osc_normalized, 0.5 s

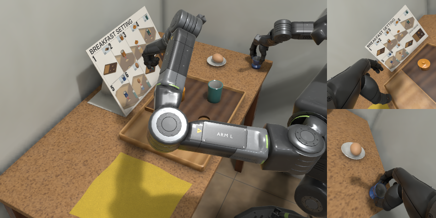R 465 -451 846, 0 0 -100, 86 -51 0, 38, tips 15 19 124, 24 72 125, 6 72 125, -10 40 65, -21 39 59. L 538 158 1084, 0 0 -100, -100 0 0, 70, tips 15 -4 124, 24 -89 125, 7 -89 125, -10 -40 66, -21 -39 60. Base. Camera -68 878 1732, 48 -58 -66, -77 -63 0

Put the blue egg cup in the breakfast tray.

[-0.003, 0.051, 0.593, 0.000, 0.000, 0.000, 0.54, 0.001, 0.030, -0.009, -0.002, -0.023, -0.003, 0.001, -0.026, -0.005, 0.001, -0.001, -0.026, 0.004, 0.000, -0.015, 0.000, 0.000, 0.000, 0.000, 0.000, 0.000, -0.46, 0.000, 0.000, 0.000, 0.000, 0.000, 0.000, 0.000, 0.000, 0.000, 0.000, 0.000, 0.000, 0.000, 0.000, 0.000, 0.000, 0.000, 0.000]
